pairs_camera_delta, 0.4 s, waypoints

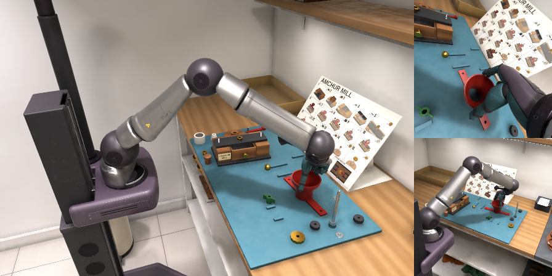R 326 130 1038, -6 82 57, 50 -47 73, 96, tips 15 -12 123, 24 104 125, 6 106 126, -10 40 66, -21 39 60. Base. Camera 748, -5 -86 -51

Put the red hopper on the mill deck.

position x=+0 y=+1 z=+1 rotation rx=+0.0 ry=+0.1 rz=+0.0 grip=-18 thumb thumb_x=+0 thumb_y=+12 thumb_z=+3 index index_x=+0 index_y=-4 index_z=+1 middle middle_x=+0 middle_y=-8 middle_z=+0 ring ring_x=+0 ring_y=+0 ring_z=+0 little little_x=+0 little_y=+0 little_z=+0 | base forward=+0 left=+0 turn_left=+0.0
